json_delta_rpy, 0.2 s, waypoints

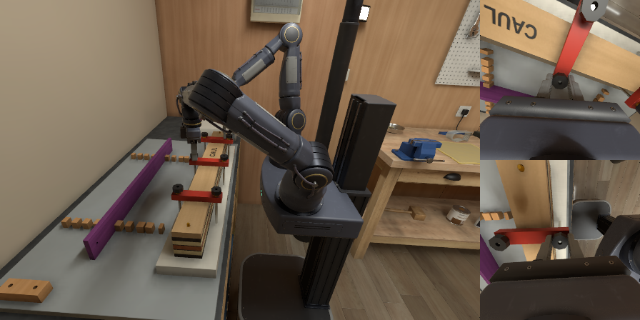R 329 -220 182, 0 0 -100, -100 -6 0, 30. L 446 -1 183, 0 1 -100, -27 96 1, 29. Base. Camera 255 778 590, 2 -88 -47, -100 -4 4

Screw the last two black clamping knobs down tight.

{"right": {"position": {"x": -0.3, "y": -0.4, "z": 0.4}, "rotation": {"roll": 0.0, "pitch": 0.0, "yaw": -0.9}, "grip": 0.37}, "left": {"position": {"x": 0.4, "y": 0.3, "z": 0.3}, "grip": 0.38}, "base": {"forward": 0.1, "left": 0.0, "turn_left": 0.0}}
